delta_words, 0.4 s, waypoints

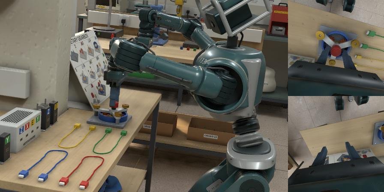R 34 401 2014, 0 100 0, -18 0 -98, 60. L -66 495 1731, -1 100 0, -19 0 -98, 43. Base. Camera 574, 2 26 97, 100 -9 0

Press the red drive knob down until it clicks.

R right 0 L left 1 up 28 near 22 tipaway 0 open 17 B500500500
